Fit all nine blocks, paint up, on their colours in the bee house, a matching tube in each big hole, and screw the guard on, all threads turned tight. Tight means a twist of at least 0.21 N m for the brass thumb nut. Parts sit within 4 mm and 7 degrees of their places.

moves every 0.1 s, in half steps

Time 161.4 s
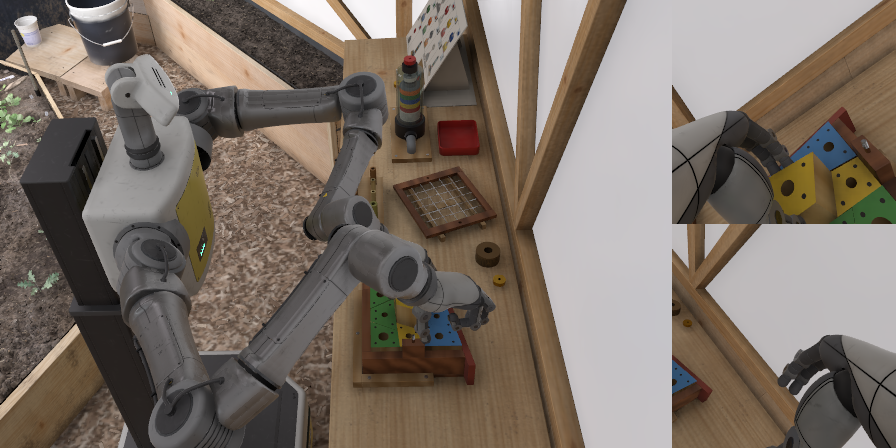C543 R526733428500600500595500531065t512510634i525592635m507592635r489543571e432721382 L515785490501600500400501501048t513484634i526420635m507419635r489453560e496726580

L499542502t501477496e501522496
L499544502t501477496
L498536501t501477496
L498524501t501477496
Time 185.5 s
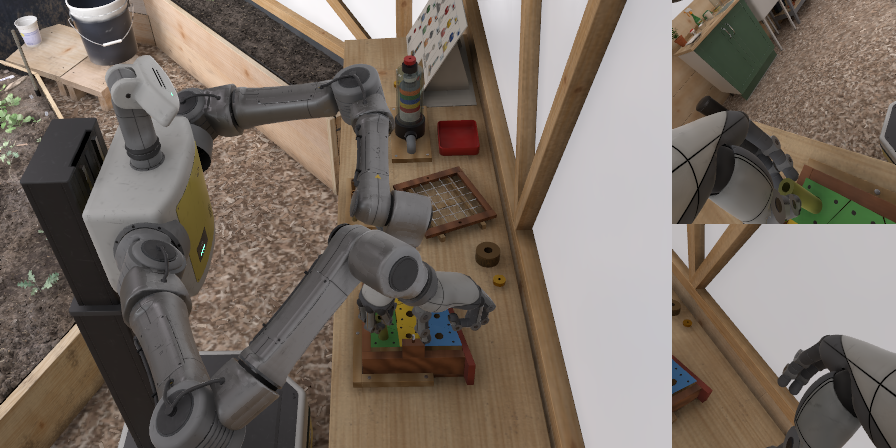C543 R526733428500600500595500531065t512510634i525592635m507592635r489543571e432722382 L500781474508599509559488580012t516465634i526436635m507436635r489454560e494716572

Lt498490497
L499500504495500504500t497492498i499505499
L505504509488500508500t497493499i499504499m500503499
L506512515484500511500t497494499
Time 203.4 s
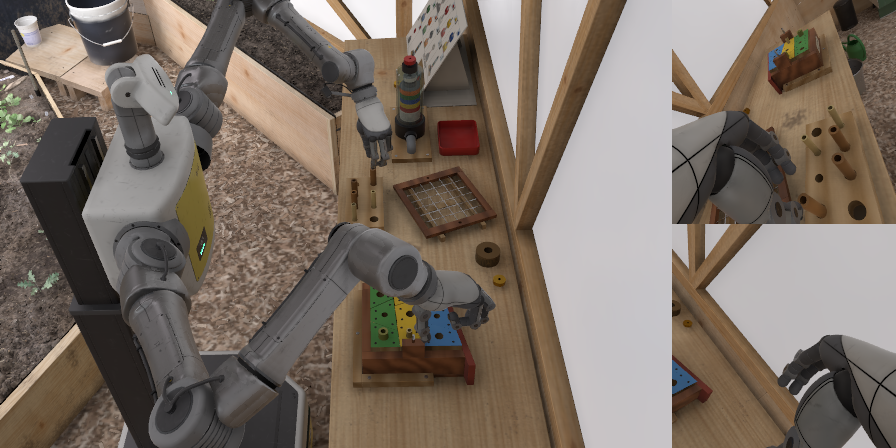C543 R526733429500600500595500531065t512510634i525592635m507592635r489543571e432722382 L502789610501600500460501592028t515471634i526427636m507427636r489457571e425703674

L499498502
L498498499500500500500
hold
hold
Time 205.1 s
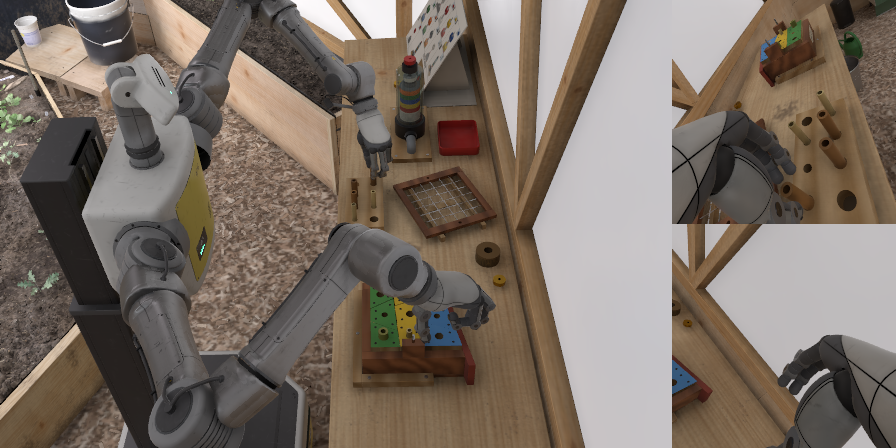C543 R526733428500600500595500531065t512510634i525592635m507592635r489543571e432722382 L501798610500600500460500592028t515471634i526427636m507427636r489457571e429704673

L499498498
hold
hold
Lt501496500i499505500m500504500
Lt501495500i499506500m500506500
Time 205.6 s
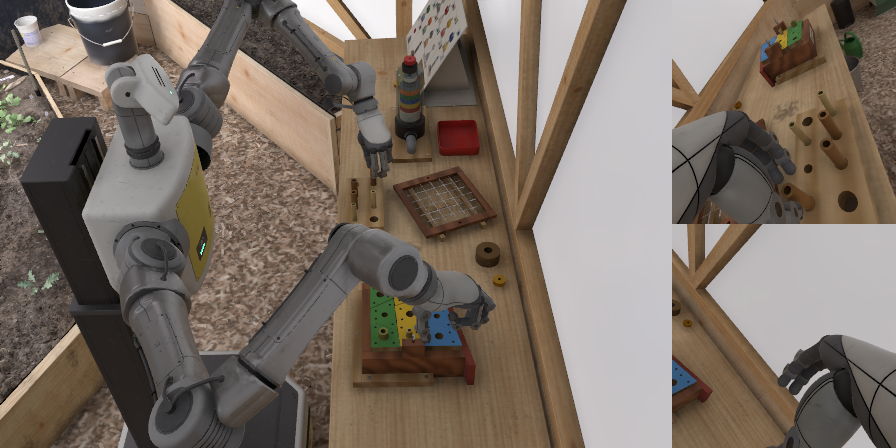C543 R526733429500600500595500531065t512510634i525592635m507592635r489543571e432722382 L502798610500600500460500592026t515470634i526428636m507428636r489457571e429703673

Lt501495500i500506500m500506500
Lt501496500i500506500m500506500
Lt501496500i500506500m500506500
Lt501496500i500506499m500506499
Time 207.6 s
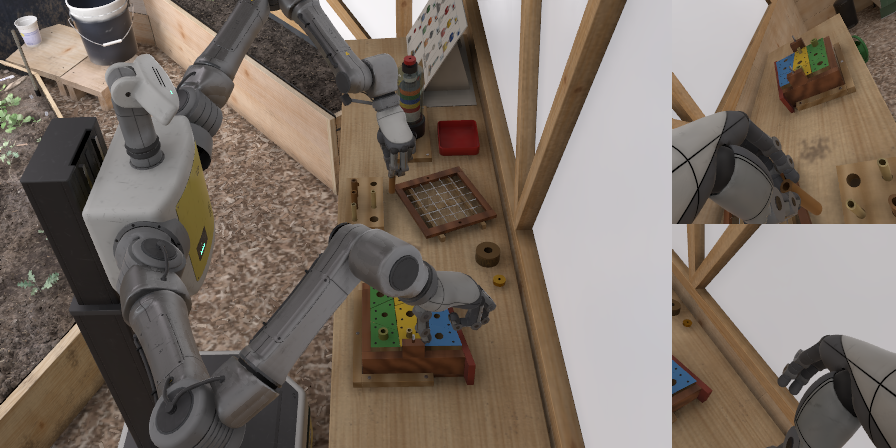C543 R526733428500600500595500531065t512510634i525592635m507592635r489543571e432722382 L514780584498600503460497592007t516462634i526439635m507439635r489455561e448692659

L549490382502500499500t501490497i498506498r500498499e597472404
L545490381502500499500e589474397
L540490378502500499500e580478394
L537490375502500499500e572484390
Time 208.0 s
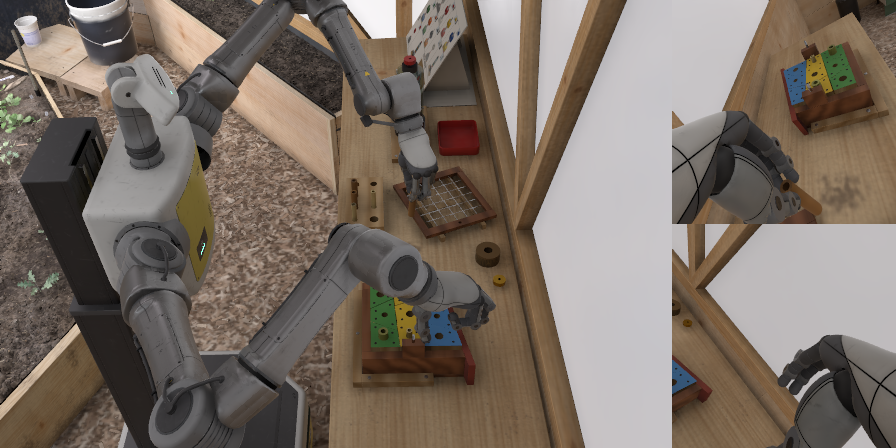C543 R526733428500600500595500531065t512510634i525592635m507592635r489543571e432722382 L524779559497600505460494592007t516462634i526438635m507439635r489453560e466686638

L531490375502500499500e564488388
L524490374502500499500e555492387
L518490374502500499500e549496386
L514490373502500499500e540500387
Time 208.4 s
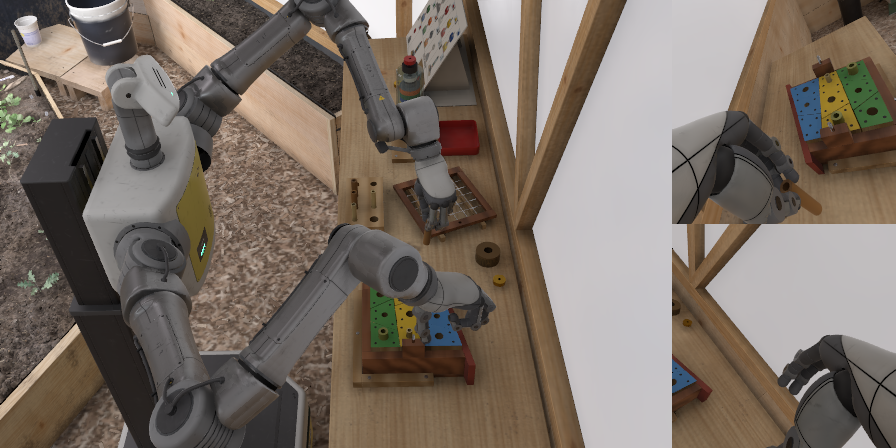C543 R526733428500600500595500531065t512510634i525592635m507592635r489543571e432722382 L530777536496600508461491592007t516462634i526438635m507439635r489453560e477683615

L507490373502500499500e534504386
L501490373502500499500t501490497e528508386
L497490372502500499500t501490497e522514388
L495490373t501490497e516518387
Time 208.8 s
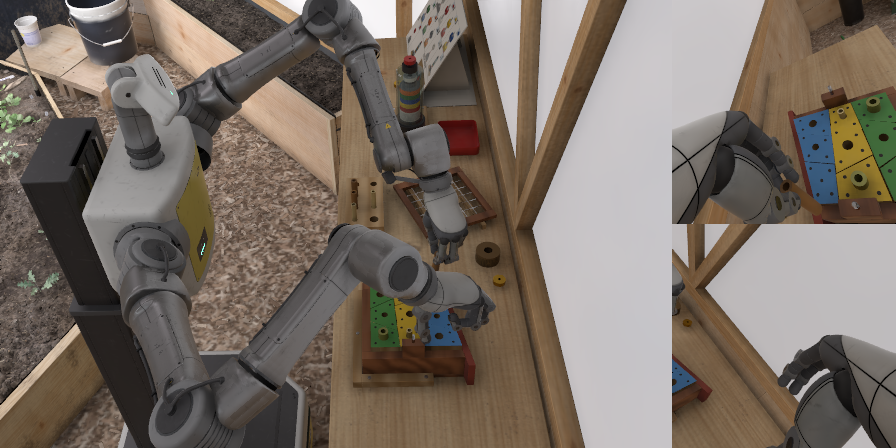C543 R526733428500600500595500531065t512510634i525592635m507592635r489543571e432721382 L531775506495599511461488591007t516462634i526438635m507439635r489453560e483684592

L493490375502500499500t501490497e512526388
L494490377t500490497e508532390
L494494391502500499500t500490497e505536401
L494500412t500490497e502536418
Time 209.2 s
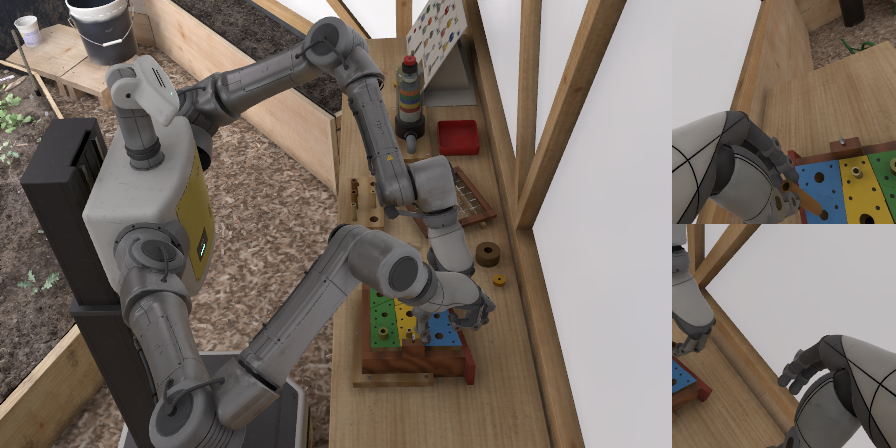C543 R526733428500600500595500531065t512510634i525592635m507592635r489543571e432721382 L531774480494599513461486591007t516462634i526438635m507439635r489453560e484689570

L496510443t500490497e502532443
L496524472t500490497e505528465
L498526492t500490497e505522482
Lt500490497
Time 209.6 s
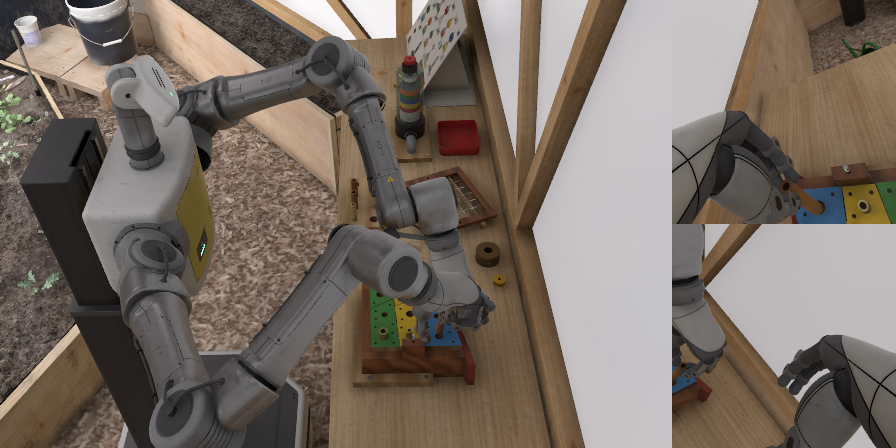C543 R526733428500600500595500531065t512510634i525592635m507592635r489543571e432722382 L530777472494599513461486591007t516462634i526438635m507439635r489453560e484693562

Lt500490497
Lt500490497
L496498501t500490497
Lt500490497
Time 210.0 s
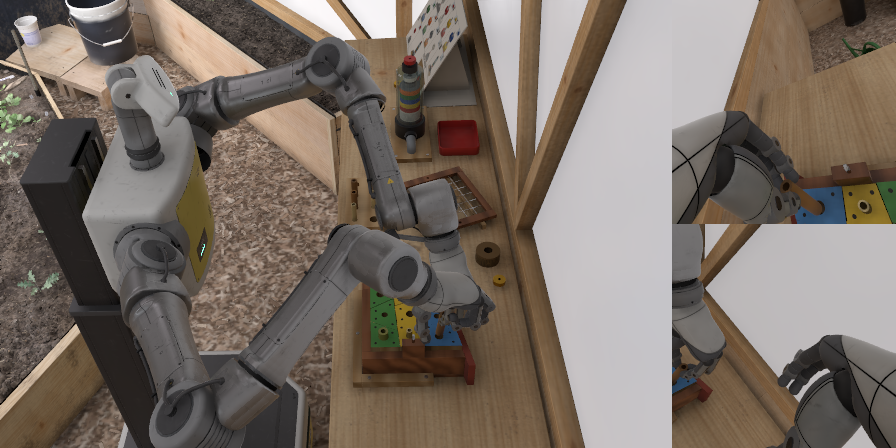C543 R526733428500600500595500531065t512510634i525592635m507592635r489543571e432722382 L530778471495599513461486591007t516462634i526438635m507439635r489453560e484693561

Lt500490497
L497498505t500490497
Lt500490497
Lt500490497
Lt500490497
Lt500490497
L497500503t500490497
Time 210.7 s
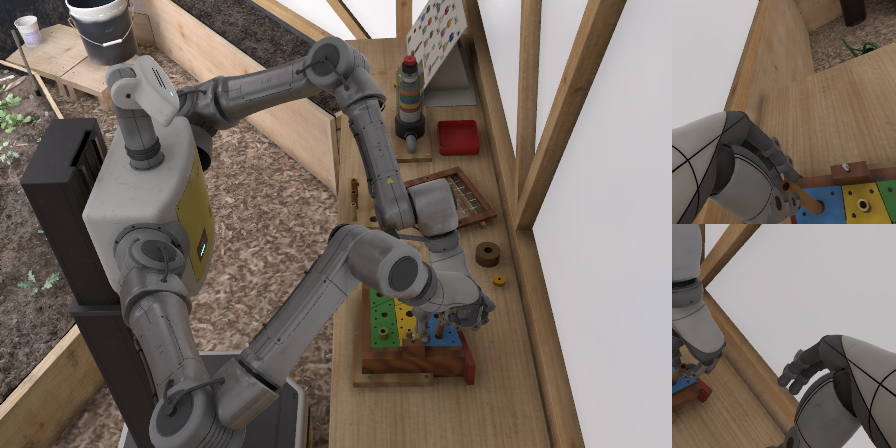C543 R526733428500600500595500531065t512510634i525592635m507592635r489543571e432722382 L530778472495599513461486591007t516462634i526438635m507439635r489453560e484693562

L495504504493500498500t500490497
L491506507488500495500t500490497
L493506506490500495500t500490497
L495504504t500490497
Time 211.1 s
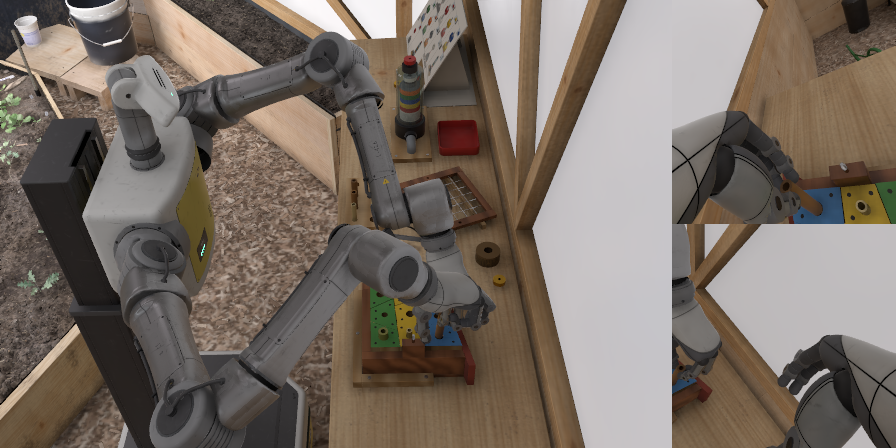C543 R526733428500600500595500531065t512510634i525592635m507592635r489543571e432722382 L530780472497600507461492592007t516462634i526438635m507439635r489453560e484691563

L496506501t500490497
L498508501t500490497
Lt500490497
Lt500490497
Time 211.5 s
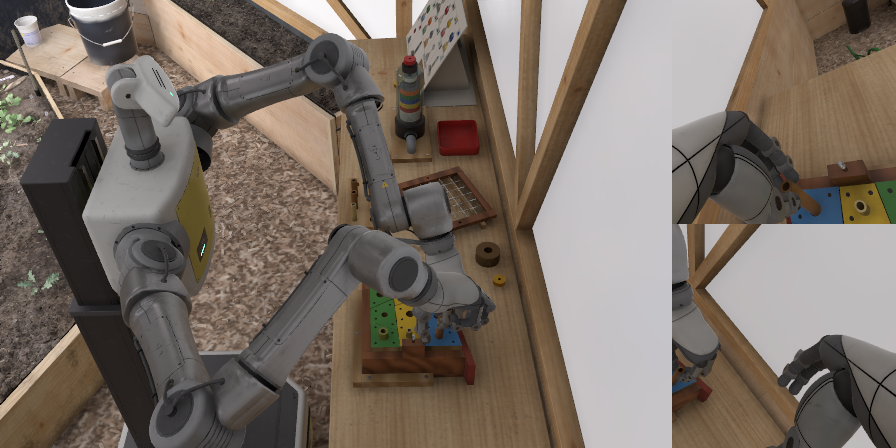C543 R526733428500600500595500531065t512510634i525592635m507592635r489543571e432722382 L530781472498600507461492592007t516462634i526438635m507439635r489453560e484692563

Lt500490497
Lt500490497
L497498503t500491498i499505499m500503499
Lt500493498e517528516
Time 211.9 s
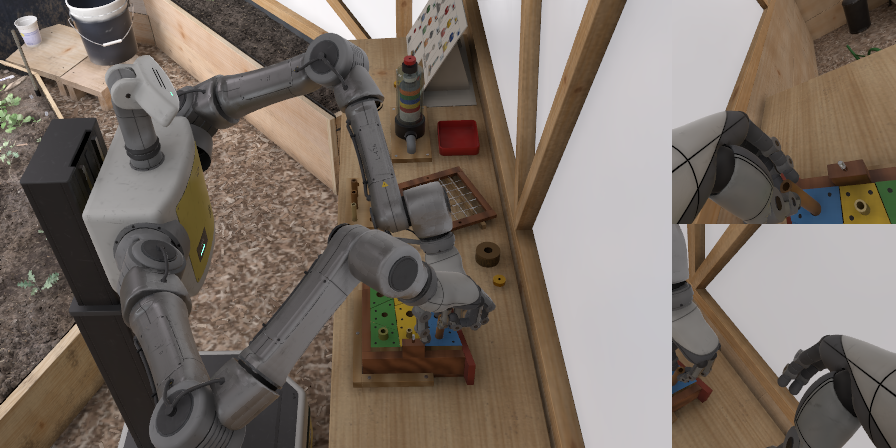C543 R526733428500600500595500531065t512510634i525592635m507592635r489543571e432722382 L529781472498600507461492592008t516462634i526438635m507439635r489453560e484691563

Lt499494499i499504499m500502499r500501501e533552534
Lt499495499e539570541
Lt499495499i499503499r500501502e536578540
Lt499496499r500501502e534586532
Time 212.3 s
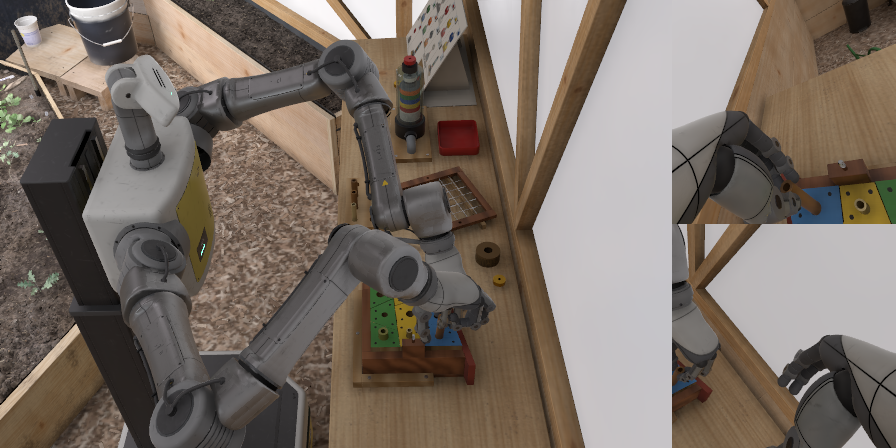C543 R526733428500600500595500531065t512510634i525592635m507592635r489543571e432722382 L529781472498600507461492592008t516463634i526438636m507439635r489454561e490703571

L497500503498500501500t499496499m500501500r500501502e527582530
L496504509491500496500t499496499r500501502e519558536
L494508514483500492500t499496499
L490516515481500493500t499496499
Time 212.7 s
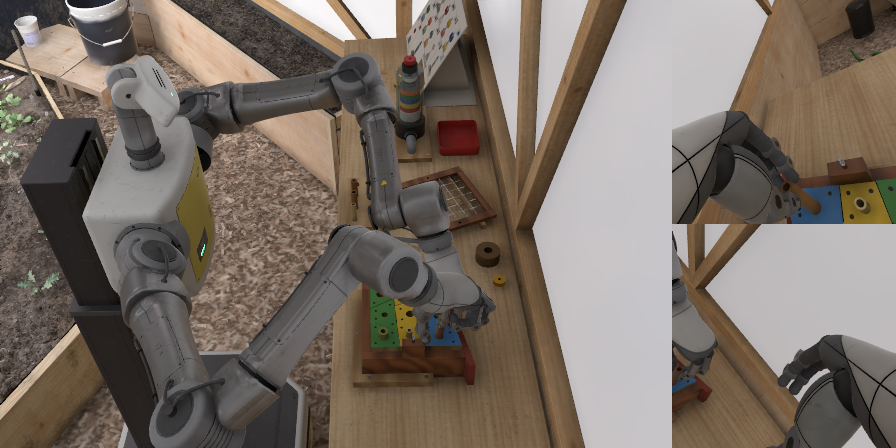C543 R526733428500600501595500531065t512510634i525592635m507592635r489543571e432722382 L529782473500600502460499592009t516463634i525438636m507438636r489455563e494714580

L490526515484500494500t499496499r500500501
L495538510t499496499
L497542503t499496499r500500501
L496540501t499496499i500502499
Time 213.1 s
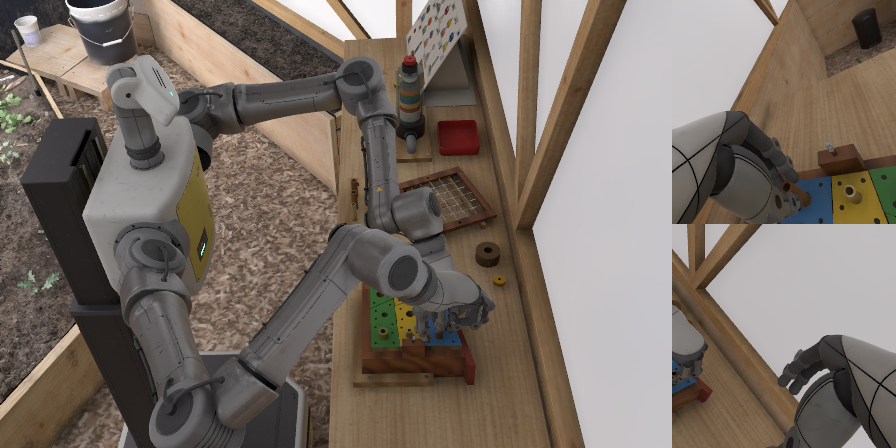C543 R526733428500600500595500531065t512510634i525592635m507592635r489543571e432722382 L529789475503600495460506592009t516463634i525438636m507439636r489455564e496721585

L496532501t499496499
L497518503t499496499
Lt499496498
Lt499496498
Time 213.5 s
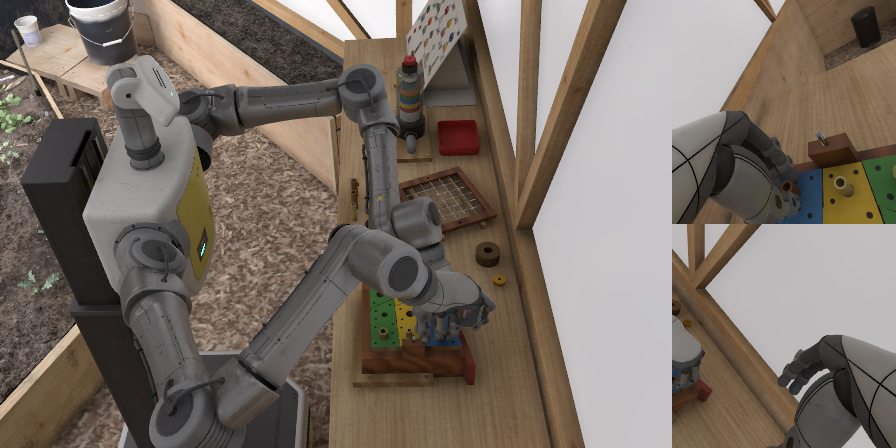C543 R526733428500600500595500531065t512510634i525592635m507592635r489543571e432722382 L528794474503600495460506592009t516463634i526438635m507439636r489455565e496724585

Lt499496499
Lt499496499
Lt500497499
L499498502t500499500i500501500m500501500
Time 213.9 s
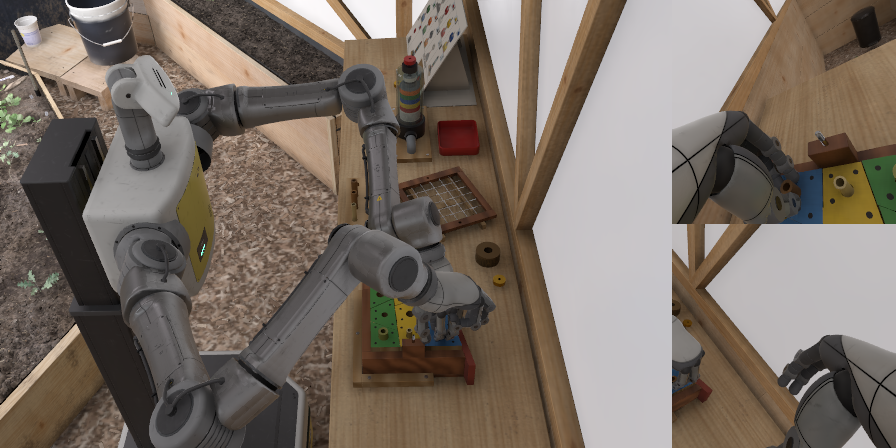C543 R526733428500600500595500531065t512510634i525592635m507592635r489543571e432722382 L528794474503600495460506592009t516463634i526438635m507439636r489455565e496724585

L499500502t500501500i500499500m500499500
hold
L497496503t500501500i500499500m500498500
L497476503i500498500
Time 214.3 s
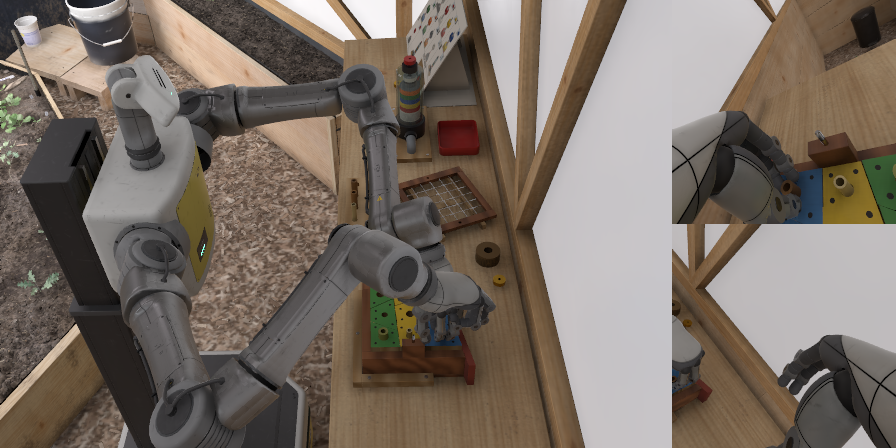C543 R526733428500600500595500531065t512510634i525592635m507592635r489543571e432722382 L528794475503600495460506592012t516465634i526437636m507437636r489455565e496724585

L498458507500502500500t500503500i500496500m500496500
L498454521500506500500t499507500i500492500m500491500r500501502
L499462540500510500500t499506500r500501504e494466531
L502480566500516500500t500503500r500501505e494474552
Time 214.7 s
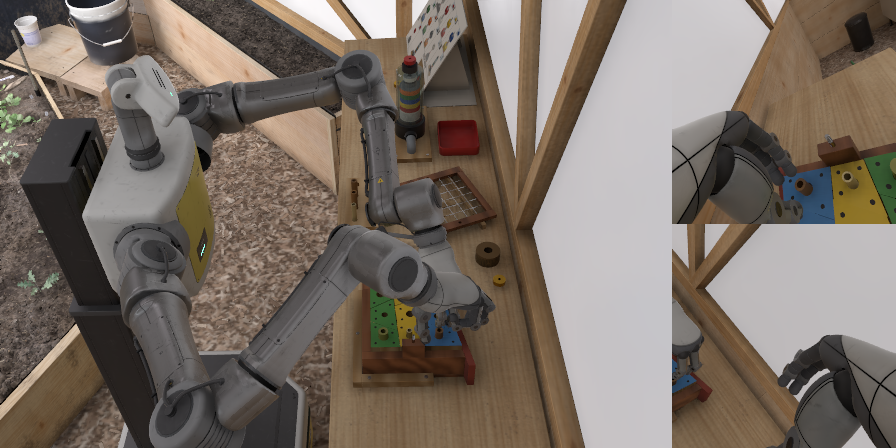C543 R526733428500600500595500531065t512510634i525592635m507592635r489543571e432722382 L529786480503600494465506594026t515471634i526429636m507428636r489456568e496718589

L503494591502522499500r500500504
L505502611502526499500i499500500m500500499
L504502622502530499500
L501504627504532501500r500500501
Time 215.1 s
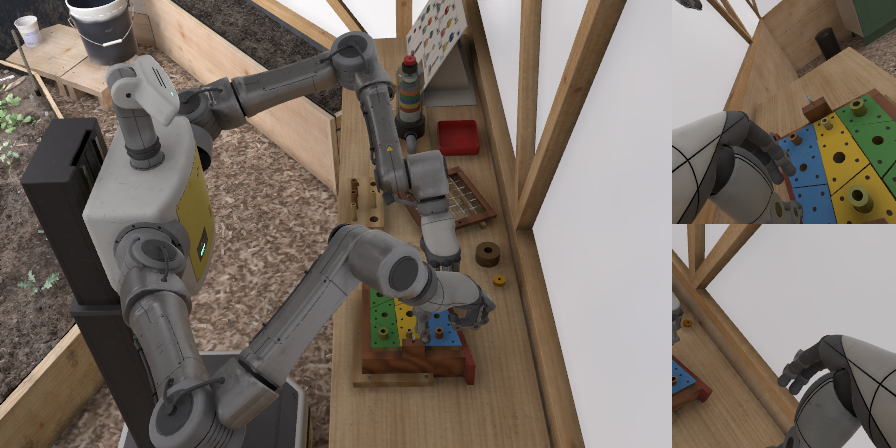C543 R526733428500600500595500531065t512510634i525592635m507592635r489543571e432722382 L530786503503600495484506599026t515471634i525429636m507428635r489456571e493717607

L497504628504532501500
L491504627504532501500e473524589
L484504627502532501500e470522584
L478502625502534501500
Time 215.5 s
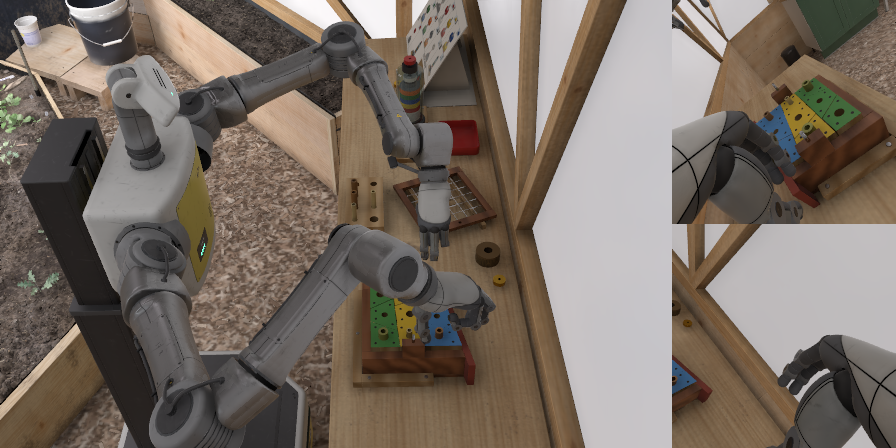C543 R526733428500600501595500531065t512510634i525592635m507592635r489543571e432722382 L528787525503600496504504600026t515471634i525429636m507428635r489456571e487721627

L469504623505534503500
L462504621505532503500
L456504621505532503500e459510566
L449504619504532501500e452502566
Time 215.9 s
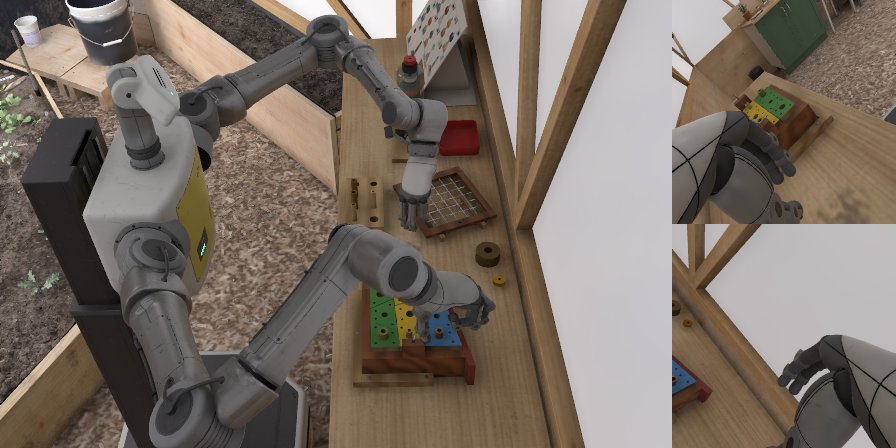C543 R526733428500600501595500531065t512510634i525592635m507592635r489543571e432722382 L520788553502600498529502596026t515471634i525429636m507428635r489456571e478724643

L443504614502534501500e451504562
L439506613503532503500e448502559
L438506609503530503500e448498552
L443504598505528503500
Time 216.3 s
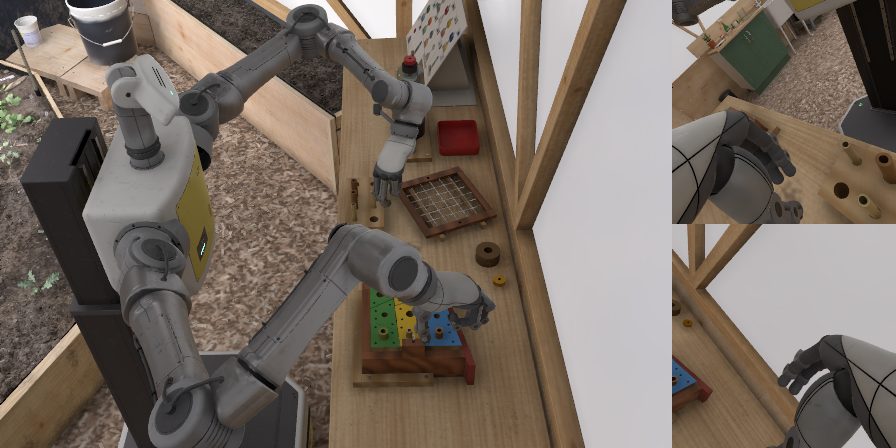C543 R526733428500600500595500531065t512510634i525592635m507592635r489543571e432722382 L508789576501600498549501587026t515471634i525429636m507428635r489456571e465724657

L451502583505524503500
L463502560503518503500
L474502541503512503500
L485502521502508501500
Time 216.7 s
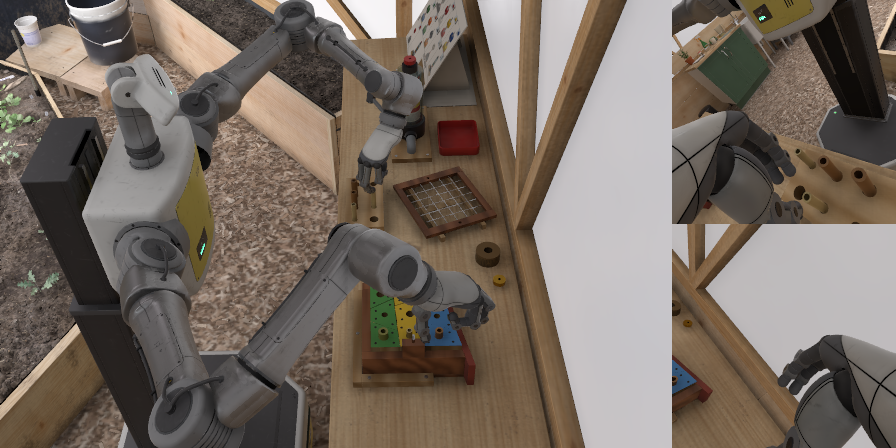C543 R526733428500600500595500531065t512510634i525592635m507592635r489543571e432722382 L501789587500600500559500581026t515471634i525429636m507428635r489456571e458723664

hold
hold
hold
hold
L497518503t500499500i500501500m500501500
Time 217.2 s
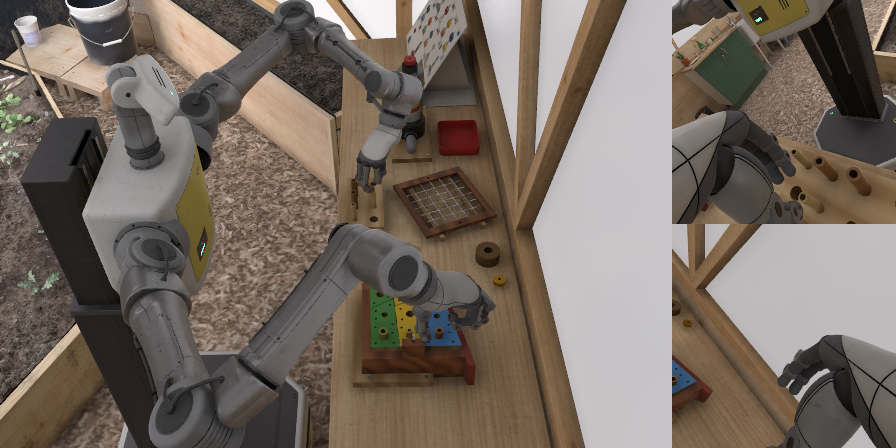C543 R526733428500600500595500531065t512510634i525592635m507592635r489543571e432722382 L501790587500600500560500580026t515471634i525429636m507428635r489456571e457723664

L495536504t500496499i500503499r500500499
L495542504t500499500i500501500r500501500
L496534501e507510496
L498520501r500500501e507506496
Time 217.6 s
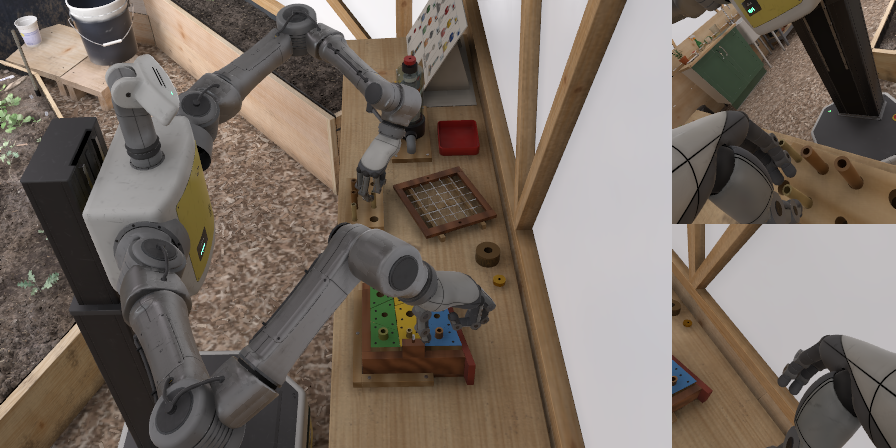C543 R526733429500600500595500531065t512510634i525592635m507592635r489543571e432722382 L500798588500600500560500580024t515469634i525430636m507429635r489457571e458726664

hold
hold
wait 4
L499498498
hold
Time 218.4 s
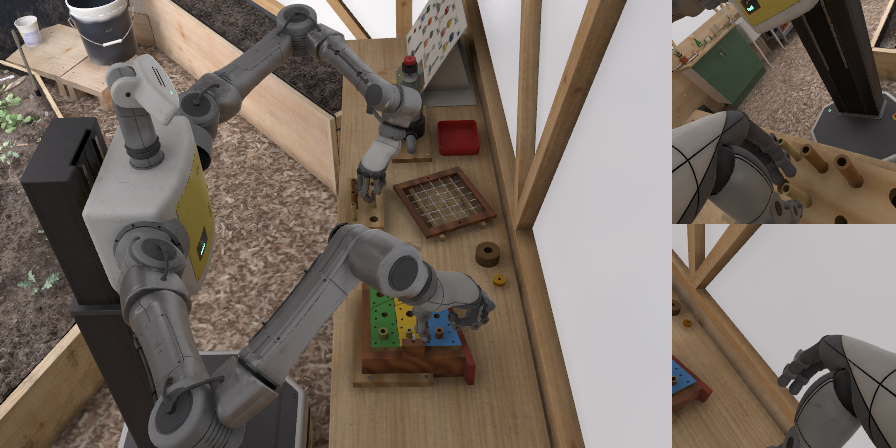C543 R526733428500600500595500531065t512510634i525592635m507592635r489543571e432722382 L500798588500600500560500580024t515470634i525430636m507429635r489457572e458726664

hold
hold
Lt501497500i500504500m500503500
Lt501495500i500506500m500504500
Li500506500m500504500
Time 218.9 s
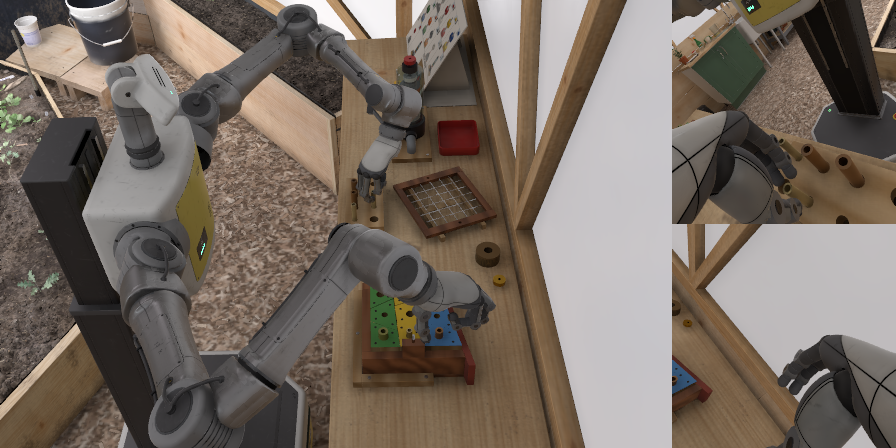C543 R526733428500600500595500531065t512510634i525592635m507592635r489543571e432722382 L501798587500600500560500580019t516467634i525433636m507431635r489457572e458726664

Lt501496500i500506499m500504500
Lt501496500i500506499m500504500
Li500505500m500505500
Lt501496500i500504500m500505500
